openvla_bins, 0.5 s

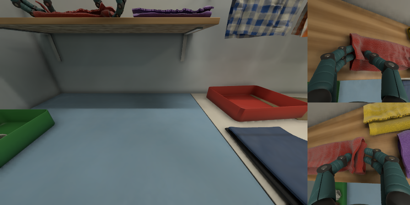R -156 -323 363, -20 31 93, 96 25 13, 27, tips 0 -25 145, 12 20 147, -12 19 147. L -385 -326 362, 21 30 93, 96 -24 -13, 23, tips 0 21 146, 12 -18 147, -12 -19 147. Base. Head 0 29. Camera 289, 0 -88 -48

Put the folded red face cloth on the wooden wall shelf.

131 126 128 129 133 119 99 128 128 128 128 128 128 128 129 128 125 127 127 128 124 136 98 128 129 128 128 126 128 128 127 128 128 128 128 128 128
